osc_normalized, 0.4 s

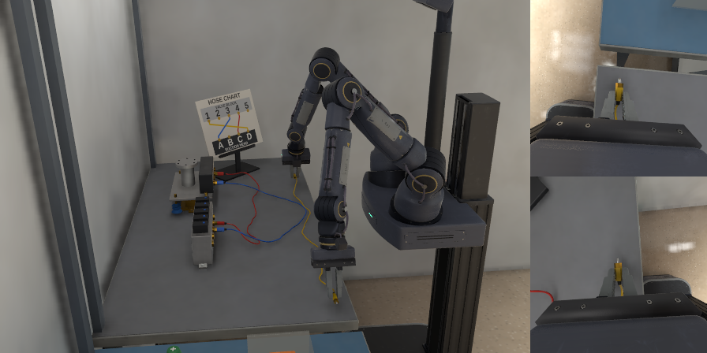R 380 -408 893, 1 -34 -94, -100 -2 0, 12. L 364 437 893, -1 34 -94, 100 2 0, 12. Base. Camera 590 1620 1715, -4 -93 -38, -100 5 -3

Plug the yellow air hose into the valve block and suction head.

[-0.002, 0.000, 0.013, 0.000, 0.000, 0.000, 0.99, 0.001, 0.004, 0.014, 0.000, 0.000, 0.000, 0.99, 0.000, 0.000, 0.000]
